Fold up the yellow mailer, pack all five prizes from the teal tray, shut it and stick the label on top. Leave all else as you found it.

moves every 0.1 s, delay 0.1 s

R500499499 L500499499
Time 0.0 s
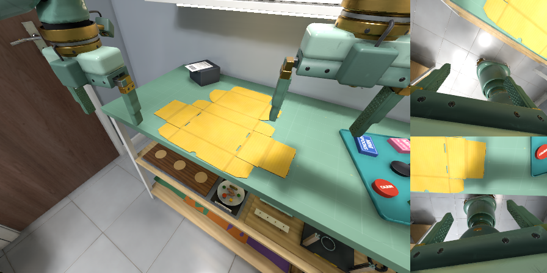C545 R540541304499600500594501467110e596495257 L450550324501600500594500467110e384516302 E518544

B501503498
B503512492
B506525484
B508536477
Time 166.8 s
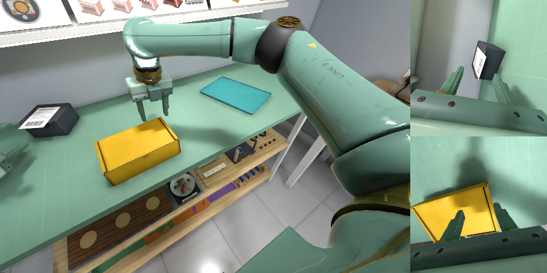C546 R458581356491600501587508549060e534524337 L360582342489521597504598480060e370545221 E468546

L498511514
L501504505
hold
L501499501
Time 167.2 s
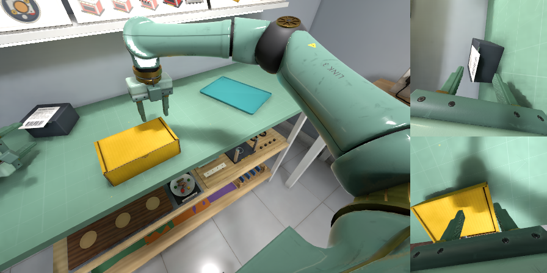C546 R458581356491600500587508549060e534524337 L358587348491521597501598479060e373556226 E468546

hold
hold
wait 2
L501499499
hold
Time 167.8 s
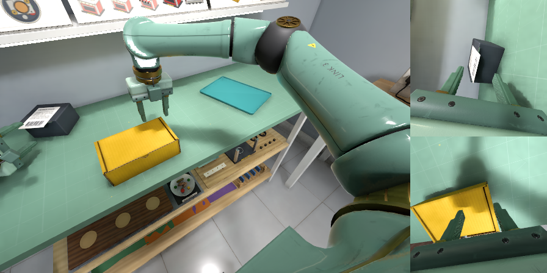C546 R458581356491600500587508549060e534524337 L358587348491521597502598480060e373556226 E468546

L501498499
hold
hold
hold
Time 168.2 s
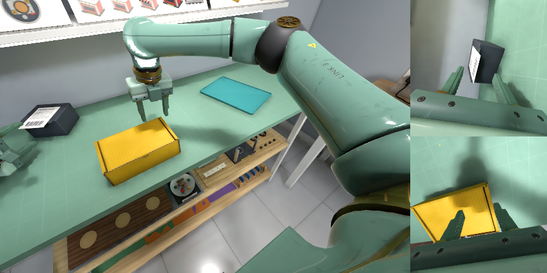C546 R458581356491600500587508549060e534524337 L358587348491521597502598480060e373555226 E468546

L497499512500500500470
L493499523
L493502524
L495503518e517522520
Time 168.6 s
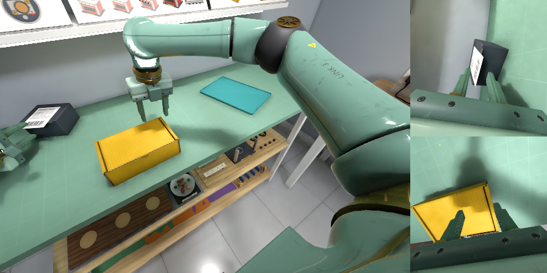C546 R458581356491600501587508549060e534524337 L357587353491521597502598480030e376560231 E468546

L498501510e511512512
Le504504504
hold
hold
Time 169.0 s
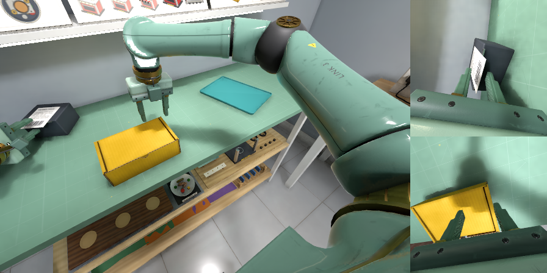C546 R458581356491600500587508549060e534524337 L356588358491521597502598479030e381566236 E468546

R500499500500500500465 L500499499500500500470
hold
R500500499 L501498500
L501498500
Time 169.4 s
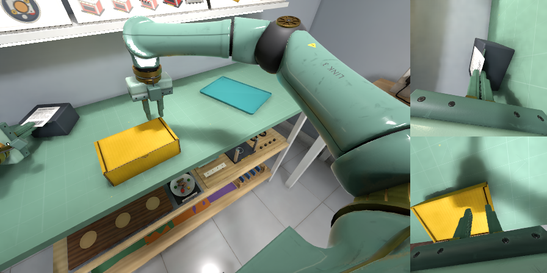C546 R458580356491600500587508549025e534524337 L355587358491520597502598480000e381565236 E468546

L501485501
L501471502
L505467501
L507473496
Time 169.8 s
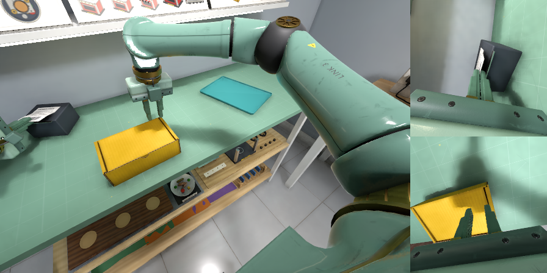C546 R458581356491600500587508549025e534524337 L356581359491520597502598480000e378558236 E468546

L505476494500499500500
L511480494500498500500
L522489492499496500500
L528497490499495500500e505462503
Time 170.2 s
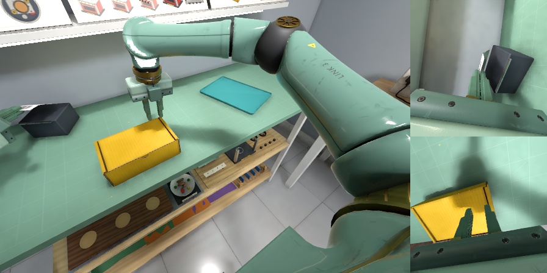C546 R458581356491600500587508549025e534524337 L359570358490519598503598481000e375536236 E468546

L533500488499494501500e504475500
L541501487499493500500e502486499
L546500487499493500500e501495500
L547501487499493500500e500503501
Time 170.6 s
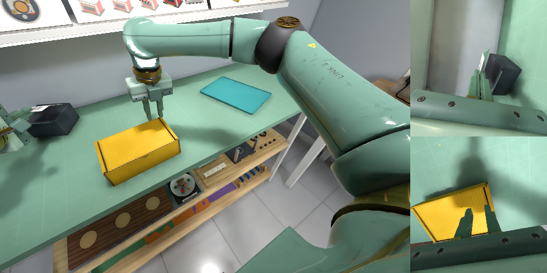C546 R458581356491600500587508549025e534524337 L373569352481520596504598481000e377523236 E468546

L547500487500493501500e502505506
L548500487500493500500e506504513
L548498488500493500500e509503518
L548498487500493500500e512505522
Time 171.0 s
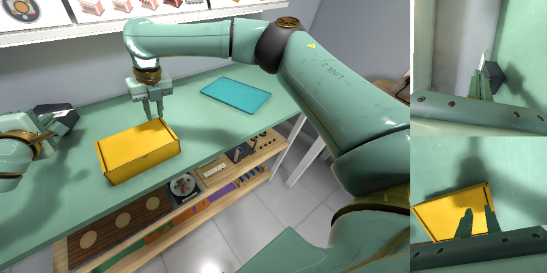C546 R458581356491600500587508549025e534524337 L392569346470521593506598480000e378524239 E468546

L548499487500493500500e514509525
L548498487500493500500e518511528
L548499487501493500500e520514530
L548498487501493500500e523518531
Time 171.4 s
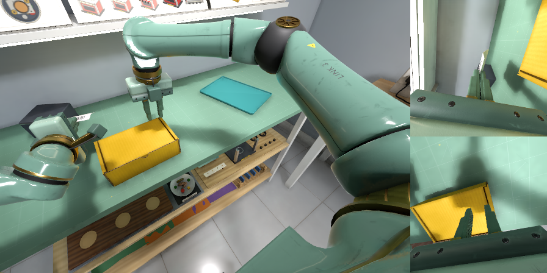C546 R458581356491600500587508549025e534524337 L412569340460521589508598480000e384527248 E468546

L548499488500493500500e527523532
L548498488501492500500e531527532
R501499499 L548500489501493500500e535528531
L547502492501494500500e539527529
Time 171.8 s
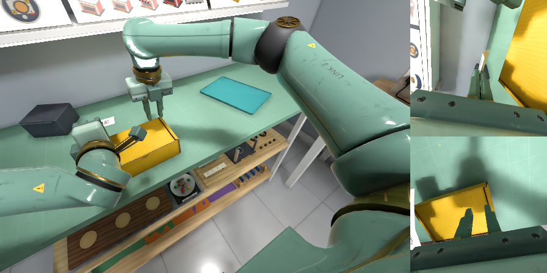C546 R458581356491600500587508549025e534524337 L431569334451521584510598482000e395535261 E468546

L541505499501495499500e538525524
L534509507e533520518
L521508508500499500500e522511511
L509504504e510504505
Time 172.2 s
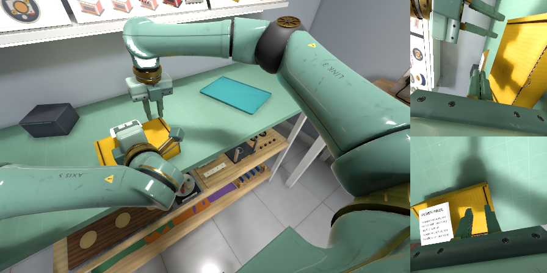C546 R458581356491600500587508549025e534524337 L450571333445521581512598483000e412546272 E468546

hold
hold
L500499499
hold
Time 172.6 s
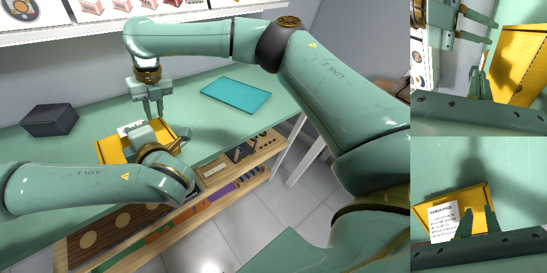C546 R458580356491600500587508549025e534524337 L451572334445521581512598483000e413546272 E468546

hold
hold
L500500499
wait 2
L500501499
L500508498
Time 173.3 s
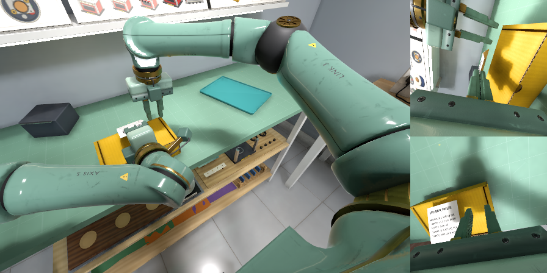C546 R458581356491600500587508549025e534524337 L451572334445521581512598483000e413546272 E468546

R498500498500500499500 L501516496500501500500
R488501491500499498500 L502520496
R478503483500498496500 L502519495
R472504478500498495500 L502516495e503508500
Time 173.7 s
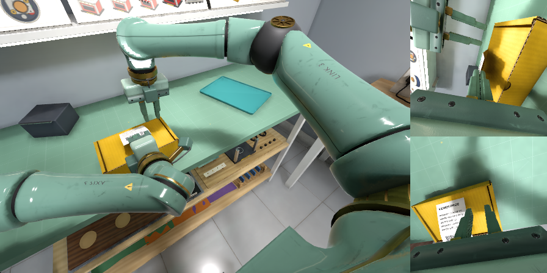C546 R455581353493600500586506550025e531524337 L451579332446521581511598483000e413549271 E468546

R472505477501497496500 L503512496
R477510481501497497500 L503508497
R483516485500498497500 L502504497
R490519491 L501502498
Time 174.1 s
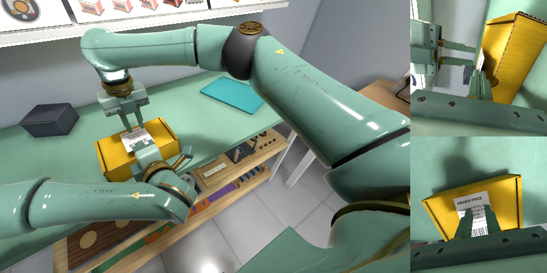C546 R444585345499600500584501554025e517525332 L452584331446521581511598483000e414553271 E468546

R496517497
R500510500
hold
hold
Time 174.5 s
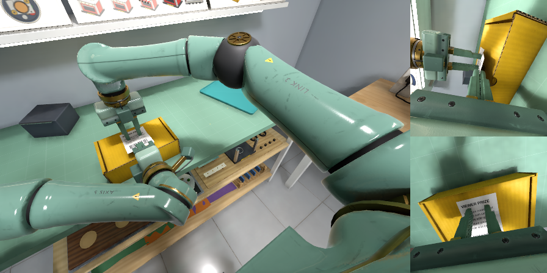C546 R442590344500600500584500554025e514528331 L452584331446521581511598483000e414553271 E468546

L501499500500500500516
hold
hold
L500500500
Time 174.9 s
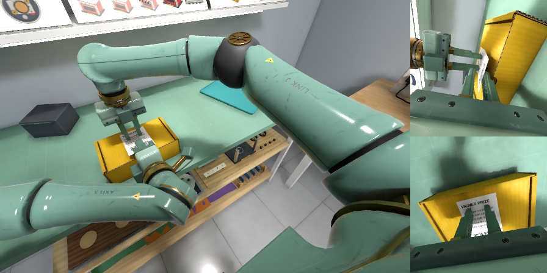C546 R442590344500600500584500554025e514528331 L452584331446521581511598483016e414553271 E468546

L500500498
L501499486
L498497473
L483497472e477520480
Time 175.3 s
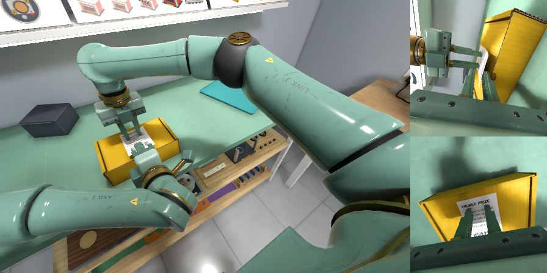C546 R442590344500600500584500554025e514528331 L452584325446521581512598482016e411560268 E468546

R501502499 L467496476e467499479
R503493496 L458495479e461482479
R506483491 L455495482e462471479
R512482483 L454494485e465462479
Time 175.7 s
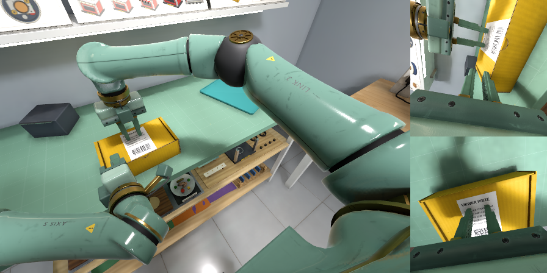C546 R443588343500600500584500554025e514528331 L438583317446521582512598483016e401558262 E468546

R517491475 L454493489e468456478
R518503475 L454491495
R515511479 L456490500
R508517487 L463490502
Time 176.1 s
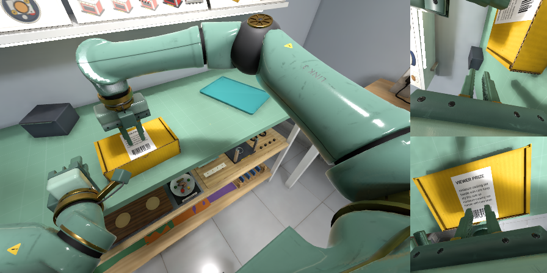C546 R449586333500600501584500554025e521523333 L419579314446520582511598483016e386540253 E468546

R503518495 L471491503e489474482
R501511499 L483495502
L494498500
hold
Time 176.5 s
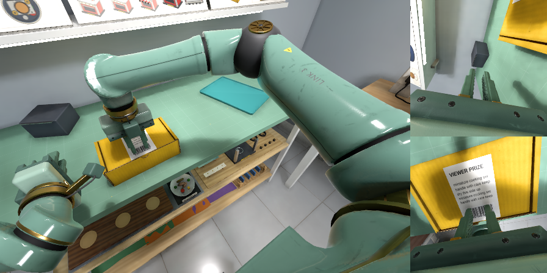C546 R450591332500600501584500554025e522525334 L408576315446520582511598483016e381530246 E468546

R501506499
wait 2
L500500501
L500500502
hold
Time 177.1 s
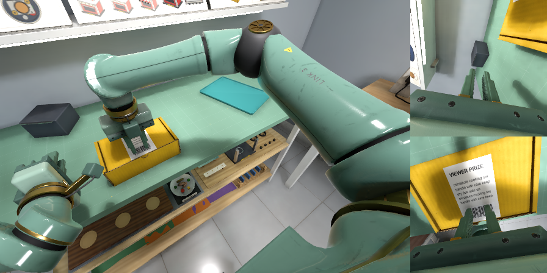C546 R450590332499600501584500554025e523525334 L408576315446521581511598483016e381529245 E468546

hold
L500500500
hold
R501498500499500500525 L500500500500500500534
R501484500
R509472504500501501500
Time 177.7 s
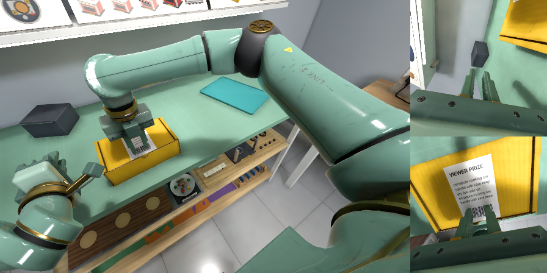C546 R450590331500600501584500554033e523525334 L408577316446521581511598483021e381530245 E468546

R523470511501502503500
R535477518501503506500
R541485522502503507500
R543489523502503507500
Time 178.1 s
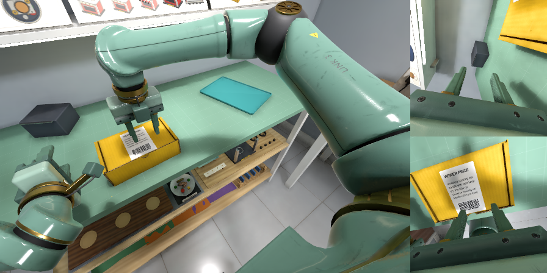C546 R459579336495600502586504552050e535519336 L408576316446521581511598483050e381529245 E468546

R544490523502504506500
R544491523502504506500
R544492523502504507500
R540492521502503506500
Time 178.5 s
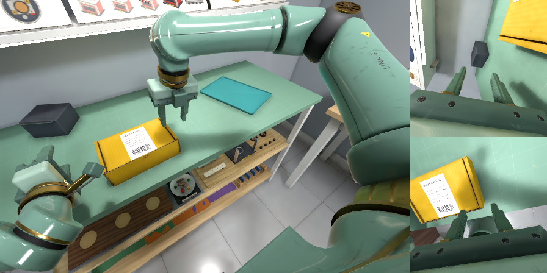C546 R477575345485599506587511547050e559520337 L408577316446521581511598483050e381529245 E468546

R534493517502503505500
R523495512501502503500
R511498506
hold
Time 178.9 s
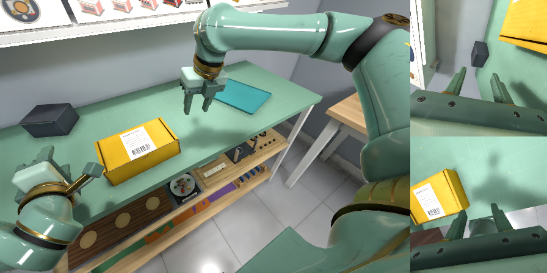C546 R492572353477597510588517544050e576523334 L408576316446521581511598483050e381529245 E468546

hold
R500499499
hold
hold
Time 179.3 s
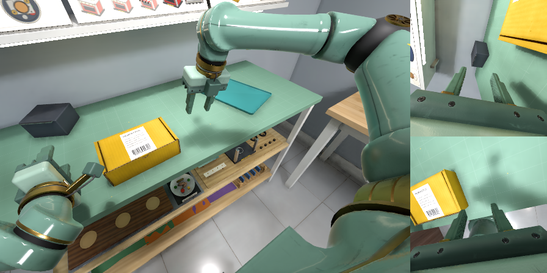C546 R493572353477597510588517544050e577523334 L408577316446521581511598483050e381529245 E468546

L500499499
R500499499
hold
hold
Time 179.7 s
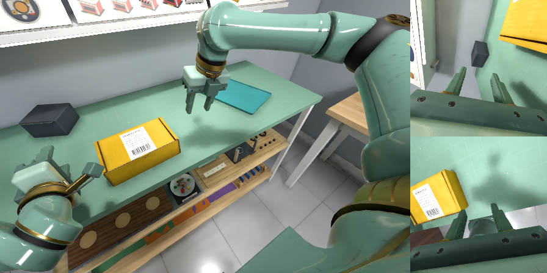C546 R493572353477597510588517544050e577523334 L408576315446521581511598483050e381529245 E468546

hold
hold
hold
hold
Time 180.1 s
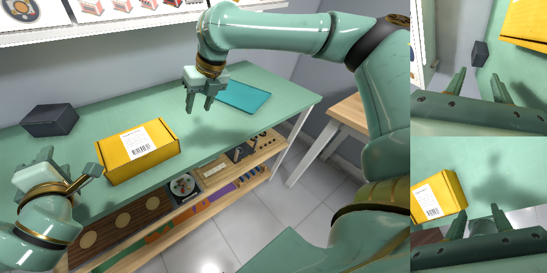C546 R493572353477597510588516544050e577523334 L408576315446521581511598483050e381529245 E468546

done
